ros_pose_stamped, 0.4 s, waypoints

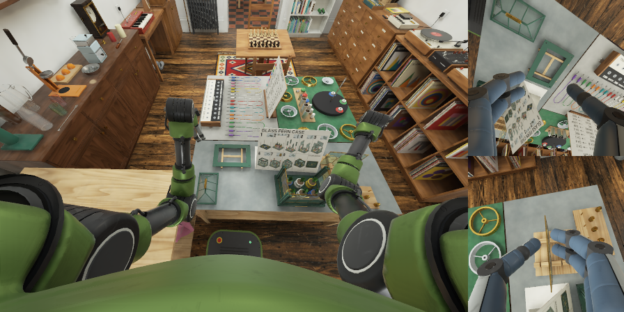R 634 -676 332, -4 -61 -79, -100 6 0, 13, tips 0 -16 145, 12 14 146, -12 15 147. L 550 188 423, 13 -12 -98, 90 42 6, 55, tips 0 36 145, 12 -36 147, -12 -36 146. Base. Camera 102 2 983, 51 3 -86, 5 -100 0
right_pose: {position: {x: 0.6342, y: -0.6764, z: 0.3317}, orientation: {x: 0.648, y: -0.690, z: 0.218, w: 0.235}}
right_gripper: {position: 0.0131}
right_thumb: {thumb_x: 0.0000, thumb_y: -0.0157, thumb_z: 0.1451}
right_index: {index_x: 0.0115, index_y: 0.0144, index_z: 0.1463}
right_middle: {middle_x: -0.0115, middle_y: 0.0145, middle_z: 0.1466}
left_pose: {position: {x: 0.5505, y: 0.1881, z: 0.4232}, orientation: {x: 0.536, y: 0.840, z: -0.017, w: 0.086}}
left_gripper: {position: 0.0550}
left_thumb: {thumb_x: 0.0000, thumb_y: 0.0364, thumb_z: 0.1450}
left_index: {index_x: 0.0115, index_y: -0.0356, index_z: 0.1468}
left_middle: {middle_x: -0.0115, middle_y: -0.0357, middle_z: 0.1463}
base: {forward: 0.0000, left: 0.0000, turn_left: 0.000}

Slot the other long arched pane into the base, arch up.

right_pose: {position: {x: 0.6339, y: -0.6765, z: 0.2206}, orientation: {x: 0.649, y: -0.690, z: 0.218, w: 0.235}}
right_thumb: {thumb_x: 0.0000, thumb_y: -0.0156, thumb_z: 0.1454}
right_index: {index_x: 0.0115, index_y: 0.0145, index_z: 0.1463}
right_middle: {middle_x: -0.0115, middle_y: 0.0147, middle_z: 0.1466}
left_pose: {position: {x: 0.5503, y: 0.1879, z: 0.3120}, orientation: {x: 0.536, y: 0.840, z: -0.017, w: 0.086}}
left_gripper: {position: 0.0552}
left_thumb: {thumb_x: 0.0000, thumb_y: 0.0366, thumb_z: 0.1451}
left_index: {index_x: 0.0115, index_y: -0.0359, index_z: 0.1468}
left_middle: {middle_x: -0.0115, middle_y: -0.0356, middle_z: 0.1464}
base: {forward: 0.0000, left: 0.0001, turn_left: 0.000}
